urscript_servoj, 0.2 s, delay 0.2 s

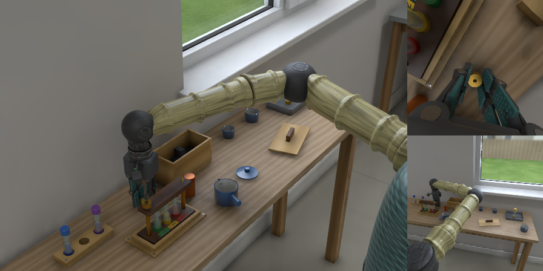R joints 98 24 83 86 97 87 -40, 819 8 29, 0 0 -100, 98 20 0, 23. Torso joints 412. Camera 11 980 1001, 45 -72 -52, -85 -53 -1
servoj([1.7049, 0.4112, 1.4550, 1.4964, 1.6963, 1.5182, -0.6973])
rq_move(203)
set_torso([0.412])

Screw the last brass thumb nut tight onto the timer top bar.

servoj([1.7649, 0.4051, 1.5069, 1.4751, 1.7447, 1.6051, -1.3622])
rq_move(214)
